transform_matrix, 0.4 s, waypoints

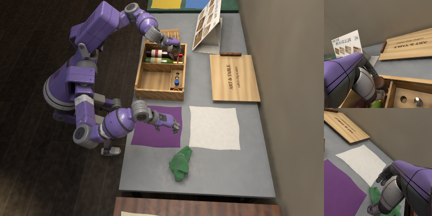R 488 -471 183, 0 0 -100, 100 0 0, 60, tips 15 9 124, 21 84 125, 4 84 125, -12 85 122. L 603 32 178, 13 -7 -99, -89 -44 -8, 16, tips 14 -25 124, 15 -67 125, 6 -45 63, -10 -43 55. Base. Camera 451 -1043 1202, 2 56 -83, 99 -10 -4
right matrix: 0.001 1.000 0.001 0.488 1.000 -0.001 -0.003 -0.471 -0.003 0.001 -1.000 0.183; gripper: 0.060; thumb: 0.015 0.009 0.124; index: 0.021 0.084 0.125; middle: 0.004 0.084 0.125; ring: -0.012 0.085 0.122
left matrix: 0.433 -0.892 0.129 0.603 -0.893 -0.444 -0.070 0.032 0.119 -0.085 -0.989 0.178; gripper: 0.016; thumb: 0.014 -0.025 0.124; index: 0.015 -0.067 0.125; middle: 0.006 -0.045 0.063; ring: -0.010 -0.043 0.055
base: 0.000 0.000 0.000

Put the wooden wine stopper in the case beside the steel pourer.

right matrix: 0.001 1.000 0.002 0.488 1.000 -0.001 -0.002 -0.470 -0.002 0.002 -1.000 0.183; index: 0.021 0.083 0.125; ring: -0.012 0.084 0.122
left matrix: 0.439 -0.889 0.133 0.611 -0.891 -0.450 -0.066 0.003 0.119 -0.090 -0.989 0.125; gripper: 0.001; thumb: 0.015 -0.042 0.119; index: 0.017 -0.051 0.121
